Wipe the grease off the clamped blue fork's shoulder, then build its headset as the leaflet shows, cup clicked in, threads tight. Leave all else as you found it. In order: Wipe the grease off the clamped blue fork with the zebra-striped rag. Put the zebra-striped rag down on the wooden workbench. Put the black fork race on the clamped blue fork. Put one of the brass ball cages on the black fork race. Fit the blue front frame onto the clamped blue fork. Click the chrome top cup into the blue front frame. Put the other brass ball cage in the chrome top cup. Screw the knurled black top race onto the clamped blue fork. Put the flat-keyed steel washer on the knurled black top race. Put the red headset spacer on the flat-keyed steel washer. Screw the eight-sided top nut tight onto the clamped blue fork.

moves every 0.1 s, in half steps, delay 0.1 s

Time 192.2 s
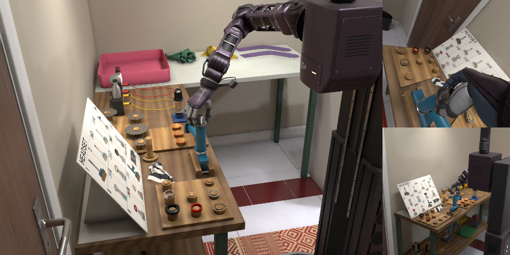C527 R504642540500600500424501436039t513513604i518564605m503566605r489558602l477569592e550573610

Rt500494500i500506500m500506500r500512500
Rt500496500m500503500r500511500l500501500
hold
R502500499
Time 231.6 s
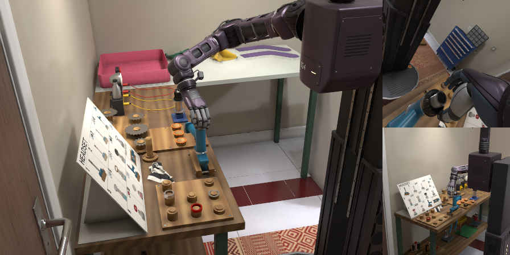C527 R504641536501600497551496414053t503506603i518572605m503572605r489572602l477574592e537583598

R548500490t512502501
R542502469t511507501
R525500454t505509501
R504500451t500509500e479504483
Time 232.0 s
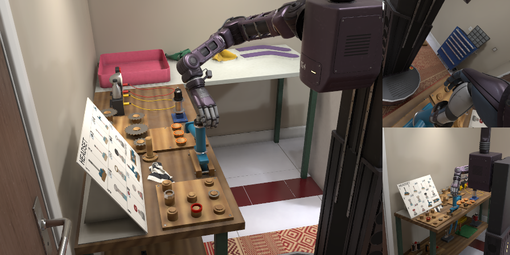C527 R510641538501600497551497414061t514498604i518572605m503572605r489572602l477574592e540582602

R481502457t496510500
R467502468
R456502487t492503500
R455502505t490498500
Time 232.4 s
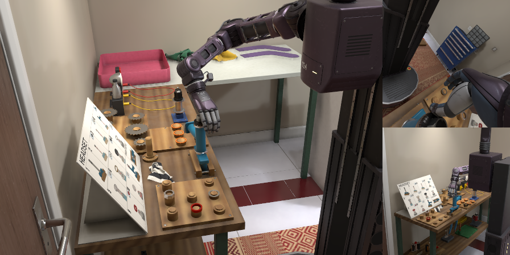C527 R510641529502600497550497414046t522513604i518572605m503572605r489572602l477574592e536584598

R463504524t490493500
R477504539t492489501
R498504545t496486501
R518504542t501486501
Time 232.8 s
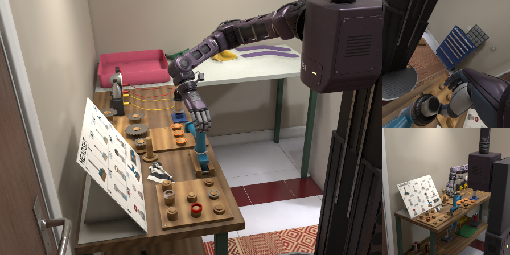C527 R503641532502600497551496414042t508517603i518572605m503572605r489572602l477574592e534584596

R538502528t506489500
R549502510t509494500
R548500490t510500501
R540500470t509505501
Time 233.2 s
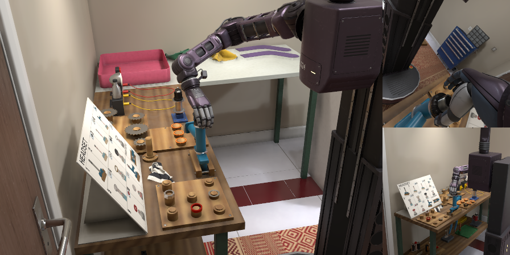C527 R506641538501600497551497414060t505499603i518572605m503572605r489572602l477574592e539582601

R523500456t505508501
R504502451t501511501
R482502455t496511500
R467502465t494510500
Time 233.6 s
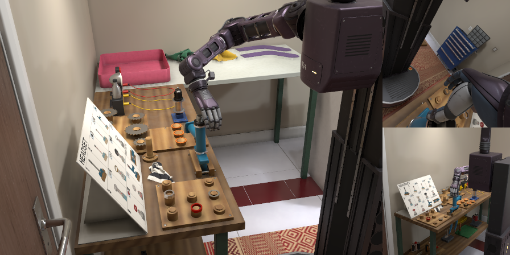C527 R513641533502600497550497414059t523500604i518572605m503572605r489572602l477574592e539583600

R455504485t488506500
R453504505
R462504526t488495500
R477504539t491490500e505486509
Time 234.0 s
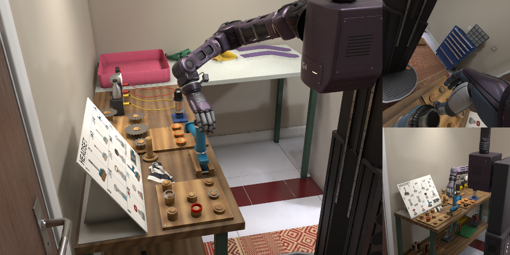C527 R506641529502600497551497414041t516518604i518572605m503572605r489572602l477574592e535585596

R501504546t495487500
R520502541t500487500
R537502527t506489501
R547500511t510495501
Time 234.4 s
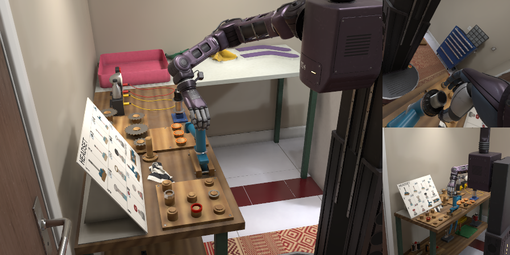C527 R503641535501600497551496414049t502510603i518572605m503572605r489572602l477574592e536583598

R548500490t512499502
R542502469t512505501
R525502454t507509501
R506502449t502511501
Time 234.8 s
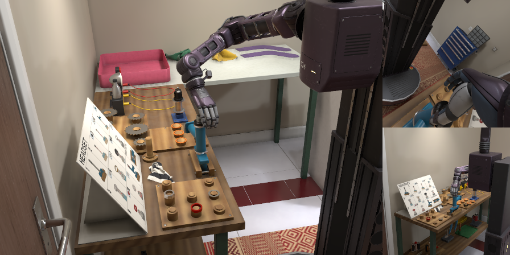C527 R511641537501600497551497414063t515496604i518572605m503572605r489572602l477574592e540582602

R484502457t496511500
R465502466t494509500
R455502485t489505500
R453502505t490499500
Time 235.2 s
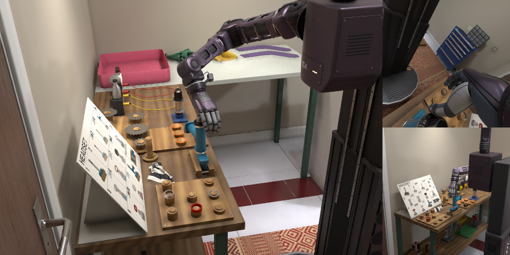C527 R510641529502600497550497414047t522512604i518572605m503572605r489572602l477574592e536584598

R464502526t489494500
R480504539t493490500
R501504546t496487500
R515504544t501487500
